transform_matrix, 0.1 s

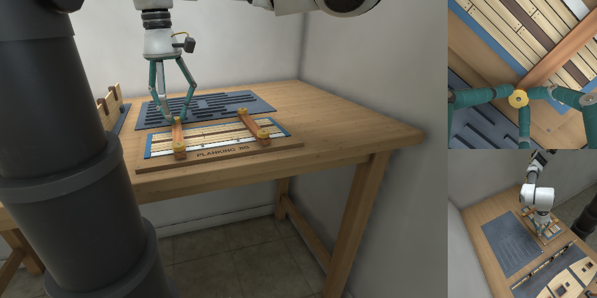R 338 -36 862, -1 -1 -100, -50 87 0, 18, tips 0 -18 199, 9 7 198, -12 10 198. Base. Camera -201 -196 1070, 87 6 -49, 4 -100 -6
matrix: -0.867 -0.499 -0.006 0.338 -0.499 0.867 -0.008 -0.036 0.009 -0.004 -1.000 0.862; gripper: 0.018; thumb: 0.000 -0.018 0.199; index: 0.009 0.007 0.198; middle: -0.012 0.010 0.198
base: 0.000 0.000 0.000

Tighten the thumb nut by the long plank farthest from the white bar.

matrix: -0.972 -0.236 0.001 0.343 -0.236 0.972 -0.005 -0.032 0.000 -0.005 -1.000 0.863; gripper: 0.003; thumb: 0.000 -0.002 0.194; index: -0.008 0.006 0.193; middle: -0.002 -0.012 0.190
